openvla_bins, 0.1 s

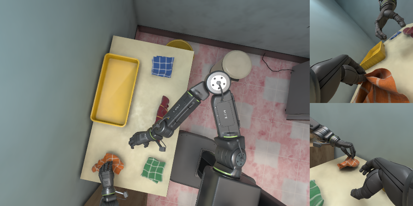R -80 222 873, -15 56 81, -98 -2 -17, 50, tips 13 8 105, 18 71 106, 4 70 105, -11 71 102, -23 73 92. L -232 318 898, -11 -50 86, 16 84 51, 0, tips 12 -36 105, 19 -43 106, 4 -41 106, -11 -39 102, -23 -40 91. Base. Camera 995, 0 -8 -100

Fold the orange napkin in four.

128 128 128 128 128 128 159 128 128 128 128 128 128 128 128 128 128 128 128 128 128 128 129 128 121 126 127 124 0 128 128 128 128 128 128 128 128 128 128 128 128 128 128 128 128 128 128
